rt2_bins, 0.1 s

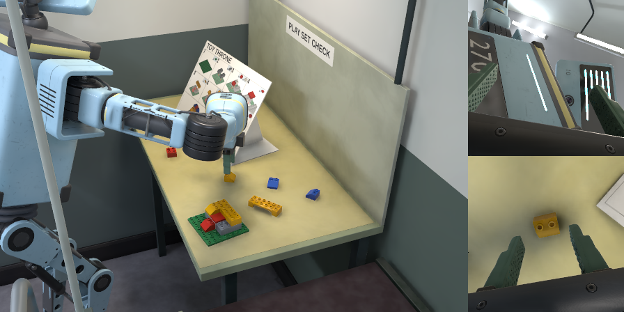R 434 -401 56, -1 0 -100, 86 51 -1, 54. L 233 109 240, -4 -82 57, 63 42 65, 110. Base. Camera -590 -1353 987, 62 57 -54, 67 -74 0

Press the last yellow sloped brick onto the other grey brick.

0 128 128 128 128 128 128 129 128 128 128 128 128 128 0 128 128 128
